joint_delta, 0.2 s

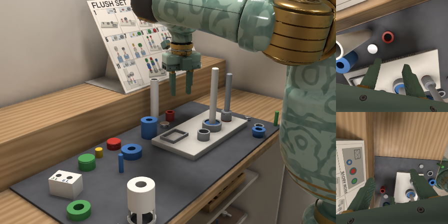R joints 123 21 -114 70 151 -105 138, 560 -148 298, 0 0 -100, -88 -47 0, 68. L joints 104 18 -112 84 125 -85 68, 512 79 121, 0 0 -100, -33 -94 0, 42. Torso joints 354. Base. Camera -264 810 483, 70 -61 -38, -66 -75 1

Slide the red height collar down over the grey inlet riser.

L497492485478501519573500 B500500500
